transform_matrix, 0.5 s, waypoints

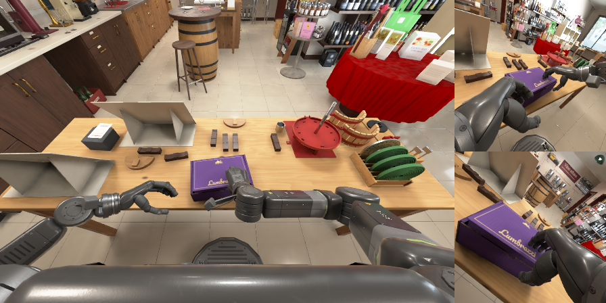R 338 -14 905, 19 3 -98, 96 18 19, 63, tips 14 9 125, 21 86 125, 4 87 125, -12 84 122, -28 85 109. L 244 192 971, -20 -79 -58, -97 24 0, 45, tips 15 -17 124, 21 -77 125, 4 -77 125, -13 -77 122, -28 -79 109. Base. Head 0 52. Camera 66 2 1465, 62 0 -78, 0 -100 0
right matrix: -0.182 0.965 0.191 0.338 0.983 0.179 0.035 -0.014 0.000 0.194 -0.981 0.905; gripper: 0.063; thumb: 0.014 0.009 0.125; index: 0.021 0.086 0.125; middle: 0.004 0.087 0.125; ring: -0.012 0.084 0.122; little: -0.028 0.085 0.109
left matrix: -0.142 -0.970 -0.199 0.244 -0.558 0.244 -0.793 0.192 0.818 -0.001 -0.575 0.971; gripper: 0.045; thumb: 0.015 -0.017 0.124; index: 0.021 -0.077 0.125; middle: 0.004 -0.077 0.125; ring: -0.013 -0.077 0.122; little: -0.028 -0.079 0.109
base: 0.000 0.000 0.000
head: 0.000 0.900

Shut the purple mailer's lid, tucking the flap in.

right matrix: -0.183 0.965 0.188 0.332 0.983 0.180 0.035 -0.015 0.000 0.192 -0.981 0.887; gripper: 0.059; index: 0.021 0.083 0.126; middle: 0.004 0.083 0.126; ring: -0.012 0.085 0.122; little: -0.028 0.086 0.109
left matrix: -0.142 -0.970 -0.199 0.244 -0.557 0.244 -0.794 0.192 0.818 -0.002 -0.575 0.971; gripper: 0.044; little: -0.029 -0.080 0.109
